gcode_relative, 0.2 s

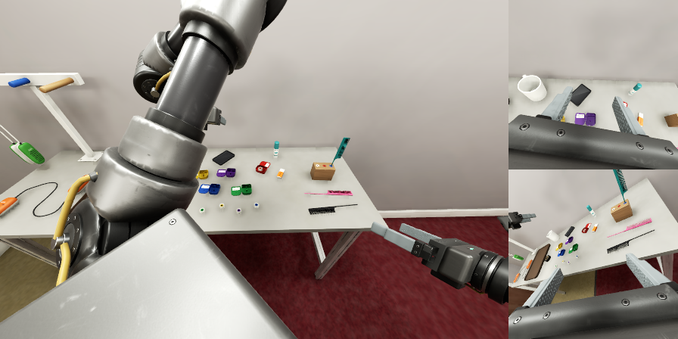R 464 -35 224, 30 84 -45, 77 -49 -41, 110. L 427 570 292, 67 45 -59, 55 -84 -2, 70. Camera 111 58 577, 53 51 -67, 69 -72 0

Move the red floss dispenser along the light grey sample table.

T2 G91 G1 X38.6 Y-18.4 Z-21.8 A-0.9 B1.7 C-1.8 S70.0
